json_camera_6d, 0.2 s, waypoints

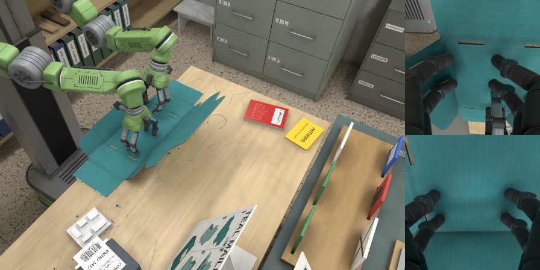R -210 16 1170, 0 64 77, 53 -65 54, 79, tips 19 -47 147, 18 48 147, -18 47 147, -18 -48 147. L -190 -109 1254, -25 81 54, 84 46 -30, 45, tips 19 30 147, 18 -31 147, -18 -28 146, -18 31 147. Base. Camera 934, 1 -64 -77
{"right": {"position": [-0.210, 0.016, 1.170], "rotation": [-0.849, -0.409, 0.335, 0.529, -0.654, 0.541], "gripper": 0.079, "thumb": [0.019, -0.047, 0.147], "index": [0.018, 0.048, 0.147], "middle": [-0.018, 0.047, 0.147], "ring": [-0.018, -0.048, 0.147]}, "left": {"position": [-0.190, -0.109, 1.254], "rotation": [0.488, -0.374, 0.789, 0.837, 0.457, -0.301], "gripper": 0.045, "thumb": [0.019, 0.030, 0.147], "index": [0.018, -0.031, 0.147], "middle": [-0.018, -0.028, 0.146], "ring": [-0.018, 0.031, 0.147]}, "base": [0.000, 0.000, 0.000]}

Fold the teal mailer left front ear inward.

{"right": {"position": [-0.213, 0.025, 1.180], "rotation": [-0.849, -0.414, 0.327, 0.528, -0.652, 0.545], "gripper": 0.064, "thumb": [0.019, -0.047, 0.147], "index": [0.018, 0.041, 0.148], "middle": [-0.018, 0.048, 0.146], "ring": [-0.018, -0.041, 0.148]}, "left": {"position": [-0.185, -0.111, 1.256], "rotation": [0.491, -0.370, 0.789, 0.837, 0.450, -0.310], "gripper": 0.045, "thumb": [0.019, 0.031, 0.147], "index": [0.018, -0.031, 0.147], "middle": [-0.018, -0.030, 0.147], "ring": [-0.018, 0.031, 0.147]}, "base": [0.000, 0.000, 0.000]}
